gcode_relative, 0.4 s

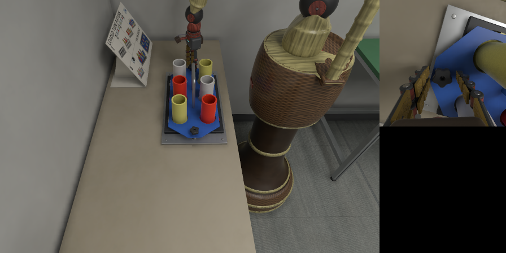R 481 -192 79, 2 -1 -100, -34 94 -1, 54. Base. Camera 507 909 895, -1 -64 -77, -100 1 1

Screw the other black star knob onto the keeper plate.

G91 G1 X-0.5 Y-1.6 Z0.1 A-0.1 B0.1 C48.1 S53.8
